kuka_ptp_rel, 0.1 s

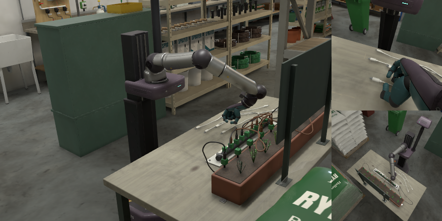R joints 4 79 43 63 -40 99 -126, 498 87 48, -4 -42 -90, -99 11 0, 6, tips 17 32 106, 18 62 108, 6 43 74, -10 40 66, -21 39 59. Torso joints 737. Base. Camera 1397 -1398 845, -62 68 -38, 75 66 -6

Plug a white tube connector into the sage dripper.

PTP_REL {A1 0.77, A2 0.18, A3 -0.46, A4 1.34, A5 -0.67, A6 -1.18, A7 -0.45}
GRIP(5.8)
